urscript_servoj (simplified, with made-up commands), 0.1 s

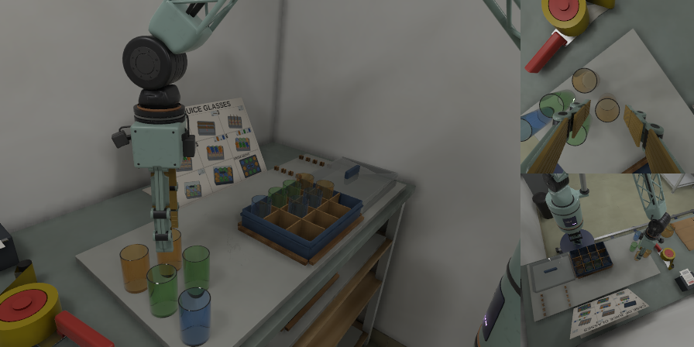R joints -32 43 97 0 40 -14, 721 426 956, 0 0 -100, 71 -71 0, 76. Torso joints 151. Camera 202 780 1363, 57 -72 -40, -77 -64 5
servoj([-0.5513, 0.7468, 1.6954, 0.0055, 0.6999, -0.2385])
rq_move(144)
set_torso([0.151])

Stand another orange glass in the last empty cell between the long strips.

servoj([-0.5513, 0.7567, 1.7016, 0.0054, 0.6807, -0.2386])
